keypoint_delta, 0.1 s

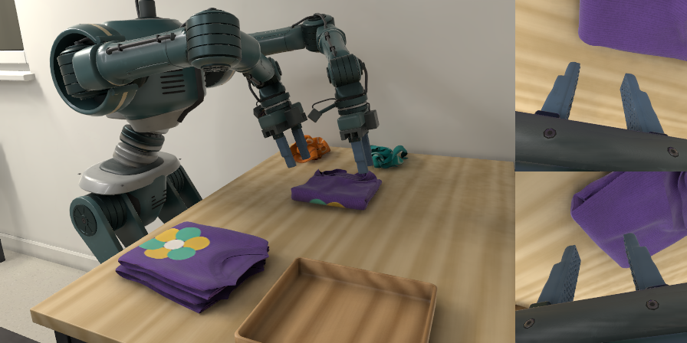R 82 299 998, 33 93 -16, 66 -11 74, 46. L 226 301 939, 23 97 -9, 42 -1 91, 43. Base. Camera 1203, -1 31 95, 100 4 0

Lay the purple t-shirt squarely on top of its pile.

R497501500496502510502497489 L507499493486504505491504513 B500500500
